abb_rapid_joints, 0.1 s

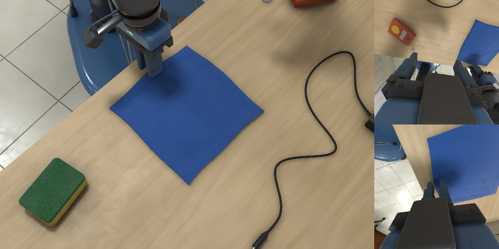R joints 20 -8 104 3 -88 -108, 394 -321 32, 14 0 -99, 99 -4 14, 18. L joints -36 29 86 0 -114 36, 491 -88 199, 0 0 -100, 0 -100 0, 94. Torso joints 762. Camera 721 -622 708, -26 35 -90, 73 68 5
T_ROB_R: MoveAbsJ [20.2,-8.5,103.6,2.5,-87.8,-108.0], vmax, fine, tool0;
T_ROB_R: g_MoveTo 17.5;
T_ROB_L: MoveAbsJ [-36.4,28.7,85.7,0.0,-114.3,36.5], vmax, fine, tool0;
T_ROB_L: g_MoveTo 94.0;
Set_torso [761.6];

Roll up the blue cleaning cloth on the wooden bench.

T_ROB_R: MoveAbsJ [20.0,-8.5,101.1,2.5,-85.2,-107.9], vmax, fine, tool0;
T_ROB_L: MoveAbsJ [-36.4,28.7,85.6,0.0,-114.3,36.5], vmax, fine, tool0;
